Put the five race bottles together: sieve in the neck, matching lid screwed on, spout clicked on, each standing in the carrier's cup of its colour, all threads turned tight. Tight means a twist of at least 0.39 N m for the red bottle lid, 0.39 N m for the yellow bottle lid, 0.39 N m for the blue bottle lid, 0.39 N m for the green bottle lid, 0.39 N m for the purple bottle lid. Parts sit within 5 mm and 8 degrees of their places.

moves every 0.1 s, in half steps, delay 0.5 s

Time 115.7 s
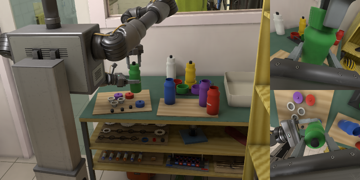C524 R493641641500600501598500519057e538551606 L497661642595517526527500404068e371637645

R499500498498620501500e493496503
R499500498496620501500e490486502
R499498498496622501500
R499498498496622500500
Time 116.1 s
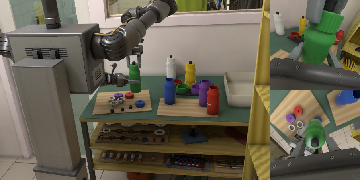C524 R492641641500600501581501442057e538550606 L496661642595517526527499404068e371637645

R500500500496620500500e501510504
R502500499496616501500
R502500499496592501500
R501500497498566501500e498500501
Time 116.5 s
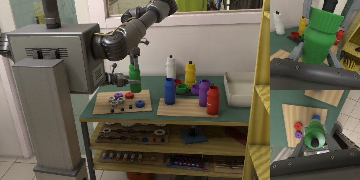C524 R493641641500600501515501401057e538549606 L496661642595517526527499404068e371637645

R499498498497542499500e492486501
R499498496497530499500e487478501
R497498499497520499500
hold
